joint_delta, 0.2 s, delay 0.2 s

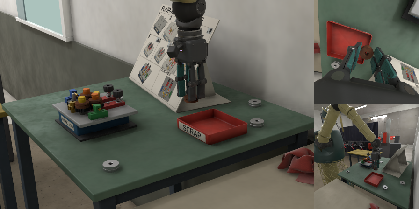R joints 137 9 -5 97 -5 -40 13, 777 -344 961, -1 0 -100, 33 94 0, 36. Torso joints 639. Base. Camera -263 -1078 1379, 73 60 -34, 62 -78 -5

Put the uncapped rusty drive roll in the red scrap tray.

R460536493438481486481494 B500500500
